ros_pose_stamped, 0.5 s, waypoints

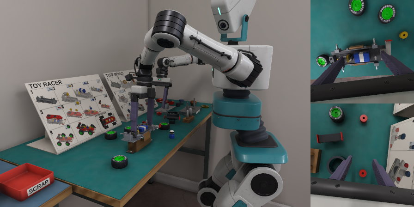R 444 -232 75, 8 28 -96, 97 -25 1, 66. L 423 182 87, 3 9 -100, -24 -96 -10, 120. Base. Camera 173 1067 392, 21 -95 -22, -98 -22 1
right_pose: {position: {x: 0.4442, y: -0.2317, z: 0.0746}, orientation: {x: -0.781, y: -0.606, z: -0.120, w: 0.088}}
right_gripper: {position: 0.0659}
left_pose: {position: {x: 0.4228, y: 0.1817, z: 0.0867}, orientation: {x: -0.991, y: 0.124, z: -0.010, w: 0.049}}
left_gripper: {position: 0.1201}
base: {forward: 0.0000, left: 0.0000, turn_left: 0.000}

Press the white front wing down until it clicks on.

right_pose: {position: {x: 0.4459, y: -0.2310, z: 0.0742}, orientation: {x: -0.781, y: -0.606, z: -0.118, w: 0.089}}
left_pose: {position: {x: 0.4213, y: 0.1843, z: 0.0787}, orientation: {x: -0.991, y: 0.124, z: -0.006, w: 0.058}}
left_gripper: {position: 0.1200}
